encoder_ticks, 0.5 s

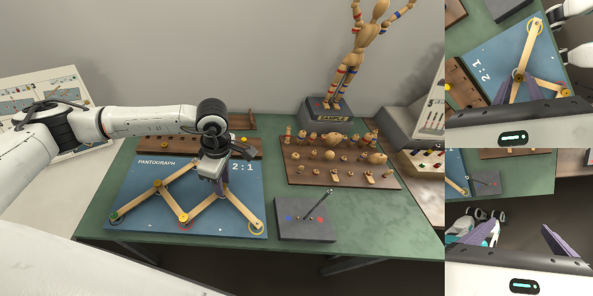R joints 101 85 -70 132 -67 112 -128, 280 -342 300, 0 0 -100, 0 -100 0, 128. L joints 67 34 -81 107 -107 87 -24, 408 97 64, -1 -9 -100, -99 10 0, 36. Torso joints 339. Base. Head 16 50. Camera 144 21 564, 62 18 -76, 28 -96 0
3196,3010,1254,3549,1283,3321,593,128,2808,2434,1126,3268,828,3038,1770,36,339,0,0,2048,2231,2614

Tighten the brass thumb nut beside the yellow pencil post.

3196,3010,1255,3549,1283,3321,592,128,2791,2390,1143,3253,785,3113,2198,36,339,0,0,2048,2231,2614
